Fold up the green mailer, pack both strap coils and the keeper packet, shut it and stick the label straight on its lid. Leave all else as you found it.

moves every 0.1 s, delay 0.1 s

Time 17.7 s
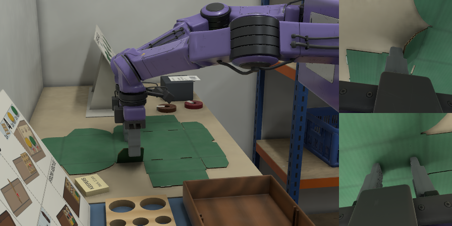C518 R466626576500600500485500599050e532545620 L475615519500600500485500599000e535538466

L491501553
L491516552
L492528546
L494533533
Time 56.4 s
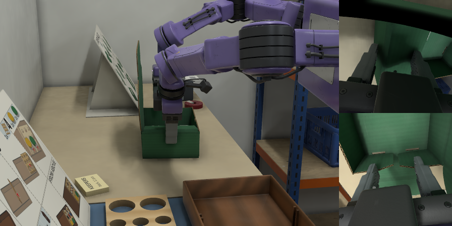C518 R495609595499600500401499488062e553535653 L497612544498594535496465593055e538539453

L489516497486495517494e496485519
L486517496486493525500e497480520
L483517495486493532493e497480524
L482515495485494535500e497481529
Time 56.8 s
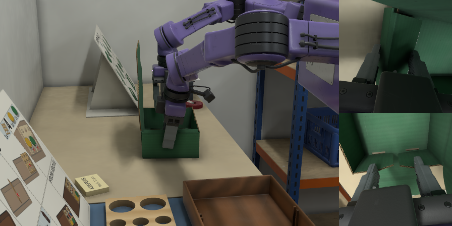C518 R495609595499600500401499488062e554535653 L494617542479596520496479598044e537536459

L482513496484495535495e496487536
L484509497485497528500
L488506498488498520497
L493503497491500512500
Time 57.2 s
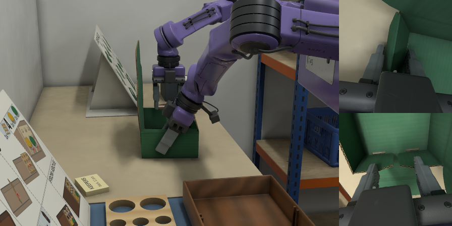C518 R495609595499600499401499488062e553535653 L489621541447585504496493600035e536531468

L496502495494500506494
L498503493496500502500
L499505493498500501490
L499508493
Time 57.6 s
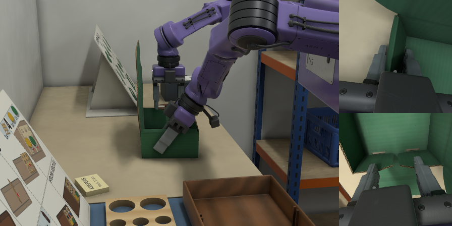C518 R495609595499600499401499488062e553535653 L488620540442581498496500600028e536530473

L499511495
L499513495499500501494
L499514496
L499508496
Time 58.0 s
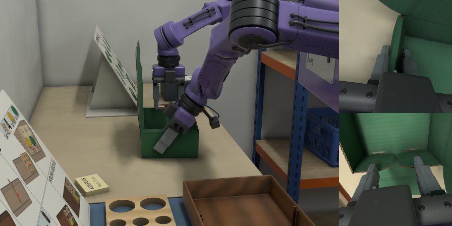C518 R495609596499600499401499488062e553535653 L488621540442581498496500600023e536530472

L499503496
L499501497
L499501497500501501490
L499501497500501501490
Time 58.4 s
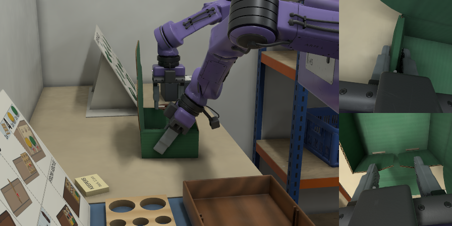C518 R495609596499600499401499488062e553535653 L488621539442581497496500600018e536529473

L499501499500501501491
L499501499499500501492
L499501500499500501492
L499501500499500501493
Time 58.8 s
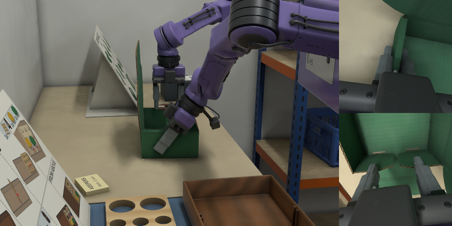C518 R495609595499600500401499488062e554535653 L489621539442581498496500600015e536529472

L498501500500500501493
hold
R500507501500500499500
hold
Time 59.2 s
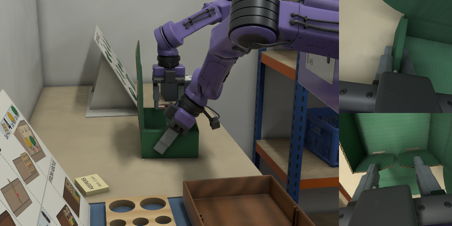C518 R495609595499600500401499488062e553535653 L489621539442581498496500600014e536529472

hold
hold
hold
hold
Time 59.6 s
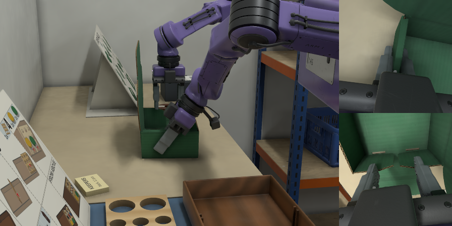C518 R495609595499600500401499488062e553535653 L489621538442581498496500600013e536529472

hold
hold
hold
hold
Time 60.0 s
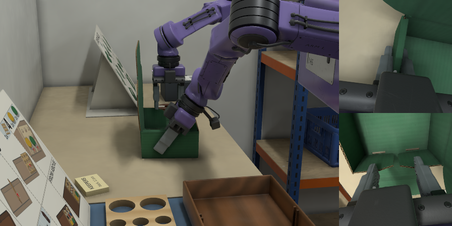C518 R495609595499600500401499488061e553535653 L489621538442581498496500600013e536529472

hold
hold
R501505501
R501497501
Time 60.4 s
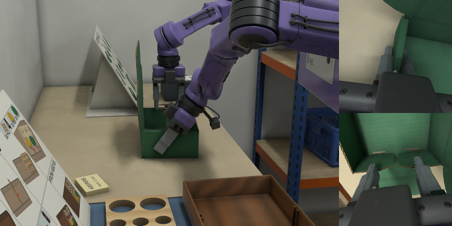C518 R495609595499600500401499488061e553535653 L489621538442581498496500600013e536529472

R502489501 L499501499
R502487501 L501501493500498501500
L505501485500496501500e501499491
L507501478500494501500e502497487
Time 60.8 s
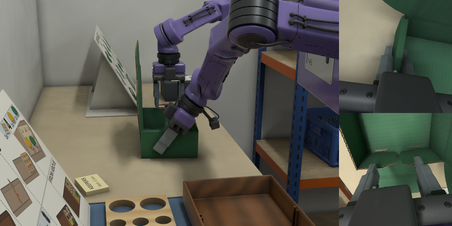C518 R496606596500600500401500488062e554534654 L488621538442581497495500600013e536529472

R500498499 L508501475500493501500e502498487
L507501474499493501500
L508501474499493500500
L508501474500494500500
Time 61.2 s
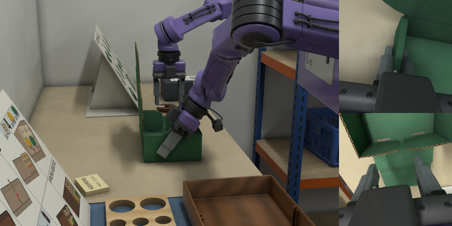C518 R496606596500600500401500488062e554534654 L491621531442581493488500599013e537528468

L508501475500494501500
L506501481
L503501489500497501500
hold
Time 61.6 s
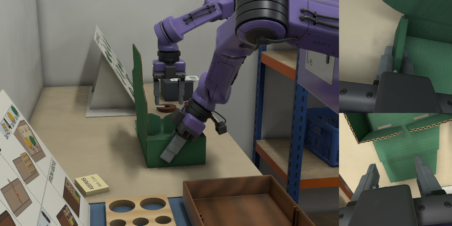C518 R496606596500600500401500488062e554534654 L493621523442581490483500599013e538526463

hold
L500501499
hold
L500502499500500501504
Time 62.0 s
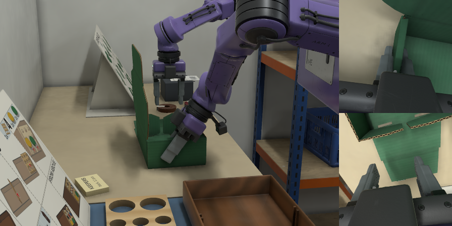C518 R496606596500600500401500488062e554534654 L493621523443581489482500598013e538525463

L500505500
L500510500
L500513500
L500516500
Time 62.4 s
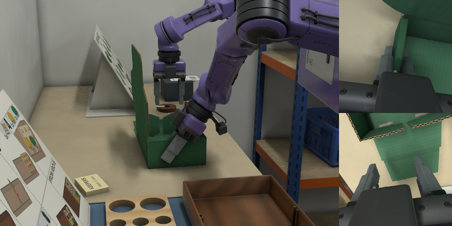C518 R496605596500600500401500488062e554534654 L493621523442581489482500598013e538525463

L500517500
R498500500
R498493499
R497486500500502500500 L500515499500501501510
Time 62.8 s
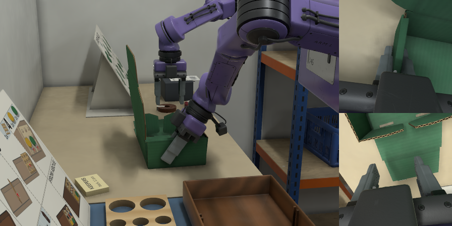C518 R496605596500600500401500488062e554534654 L493621523443581489481500598013e538526463

R493485511500509500500 L500514499499501501503
R487490525500520500500 L500511498e498508501
R481497536500535499500 L500503496494500502509e498503507
R478504541500548499494 L500496494490500501500
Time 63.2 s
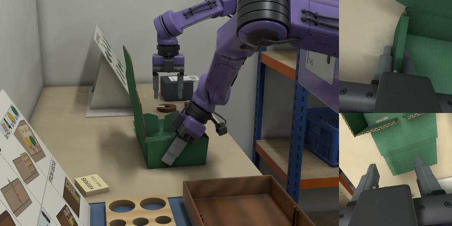C518 R495601600499600500400499500062e556532654 L493622523444583490482500598021e538526463

R476508542500556499500 L500499494490500502500
R477512541500560500494e502501502 L499506496
R480517539500562500500e500504501 L499512498
R483524537501562500494e500506501 L499516499
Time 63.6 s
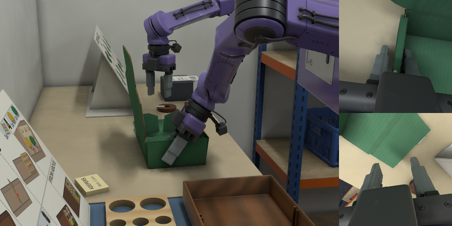C518 R488604612500600499417501555050e557531656 L493621522444581484482508598025e537526465

R486532533501562500500e499506500 L500517499498500501500
R490538528501559500494e497508499
R493541519500543500500
R496540510500525500494
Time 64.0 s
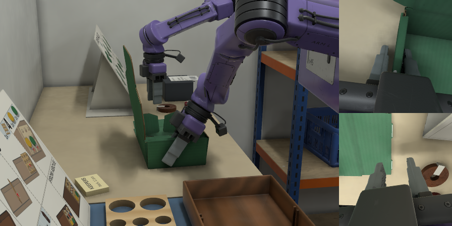C518 R484613622500600500467500595038e556533655 L494622522446582484482508598025e537526465

R497529504
R498517501500503500494
R498507500
R498503500500500500494
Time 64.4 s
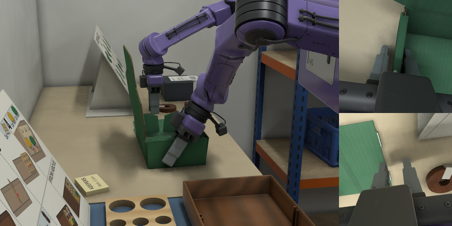C518 R483621624500600500482500598026e555536654 L494622522446583484483508598025e537527465

hold
R498501500500500500494
hold
R499501500500500500495
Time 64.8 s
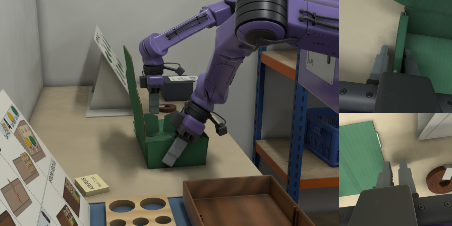C518 R483622624500600500482500598014e555536654 L494622522446583484483508598025e537527465

hold
R498501500500500500497
hold
R498501500500500500497 L498512498
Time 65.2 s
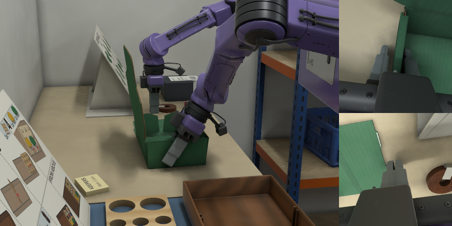C518 R484622624500600500482500598002e555536655 L494622522446583484483508598025e537527465

L498505498
L498496498
L498493498
hold
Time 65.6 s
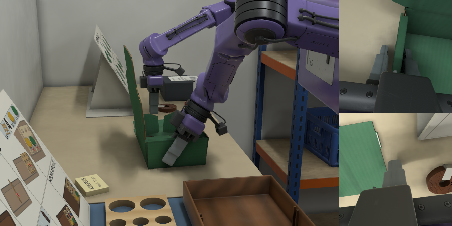C518 R483622624500600500482500598000e555536655 L494622522446583483483508598025e537526465

L497496504503499504500
L496498510508499504500
L496501511509499503500
L496502508
